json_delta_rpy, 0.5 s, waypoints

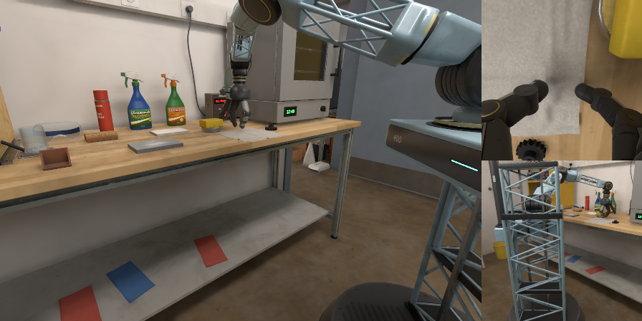R 629 -548 892, 2 2 -100, 67 -74 0, 34, tips 0 -30 176, 30 122 159, 0 27 178, -30 125 157. Camera 494 541 1053, 11 -95 -30, -99 -11 0

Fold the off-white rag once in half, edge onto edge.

{"arm": {"position": {"x": -0.4, "y": 0.1, "z": -23.4}, "rotation": {"roll": -1.3, "pitch": 1.3, "yaw": -1.2}, "grip": 0.23, "thumb": {"thumb_x": 0.0, "thumb_y": -0.5, "thumb_z": -0.7}, "index": {"index_x": 0.0, "index_y": 2.4, "index_z": -2.2}, "middle": {"middle_x": 0.0, "middle_y": 0.4, "middle_z": 0.1}, "ring": {"ring_x": 0.0, "ring_y": 0.4, "ring_z": 0.4}}}
